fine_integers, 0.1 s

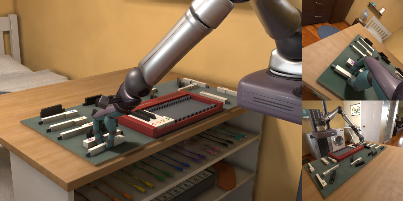R 407 415 27, 0 0 -100, 100 7 0, 8, tips 15 35 124, 24 58 126, 7 58 125, -9 40 63, -21 39 57. Base. Camera -356 1037 496, 65 -69 -32, -72 -69 3
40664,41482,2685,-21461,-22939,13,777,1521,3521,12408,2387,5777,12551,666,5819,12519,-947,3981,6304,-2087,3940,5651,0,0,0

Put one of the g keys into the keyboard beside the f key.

40688,41474,2660,-21463,-22942,14,0,1610,4695,12064,2275,5211,12376,560,5217,12219,-975,4007,6096,-2090,3940,5457,-6,-3,0
